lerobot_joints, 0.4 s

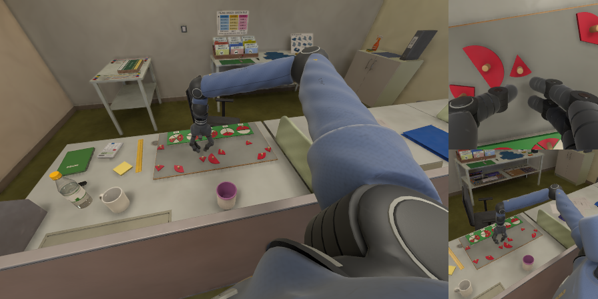R joints 100 48 -112 98 -70 4 84, 797 -340 76, 5 5 -100, 56 83 7, 15, tips 0 -20 176, 15 18 178, -15 18 178. Torso joints 643. Base. Head -34 42. Camera 126 -53 715, 62 -41 -67, -55 -83 0
{"j1.pos": 99.6, "j2.pos": 48.0, "j3.pos": -112.2, "j4.pos": 98.0, "j5.pos": -70.2, "j6.pos": 3.5, "j7.pos": 83.7, "grip.pos": 10, "thumb_x.pos": 0.0, "thumb_y.pos": -19.7, "thumb_z.pos": 176.2, "index_x.pos": 15.2, "index_y.pos": 18.1, "index_z.pos": 178.0, "middle_x.pos": -15.2, "middle_y.pos": 18.1, "middle_z.pos": 177.9, "t1.pos": 642.7, "forward.pos": 0.0, "left.pos": 0.0, "turn_left.pos": 0.0, "pan.pos": -33.6, "tilt.pos": 41.7}

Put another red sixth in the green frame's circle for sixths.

{"j1.pos": 98.6, "j2.pos": 48.8, "j3.pos": -111.7, "j4.pos": 99.7, "j5.pos": -70.1, "j6.pos": 3.1, "j7.pos": 86.7, "grip.pos": 10, "thumb_x.pos": 0.0, "thumb_y.pos": -19.8, "thumb_z.pos": 176.1, "index_x.pos": 15.2, "index_y.pos": 18.8, "index_z.pos": 178.2, "middle_x.pos": -15.2, "middle_y.pos": 17.7, "middle_z.pos": 177.8, "t1.pos": 643.0, "forward.pos": 0.0, "left.pos": 0.0, "turn_left.pos": 0.0, "pan.pos": -33.4, "tilt.pos": 41.7}
